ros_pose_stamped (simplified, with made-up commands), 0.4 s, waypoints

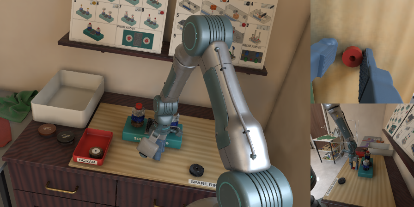R 488 183 27, -5 1 -100, -96 29 5, 37. Camera -409 270 855, 84 -5 -54, 1 -99 11
pose: {position: {x: 0.4881, y: 0.1833, z: 0.0265}, orientation: {x: 0.597, y: -0.802, z: -0.018, w: 0.015}}
gripper: {position: 0.0374}

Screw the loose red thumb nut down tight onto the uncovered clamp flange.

pose: {position: {x: 0.4877, y: 0.1831, z: 0.0260}, orientation: {x: 0.595, y: -0.803, z: -0.018, w: 0.014}}
gripper: {position: 0.0004}
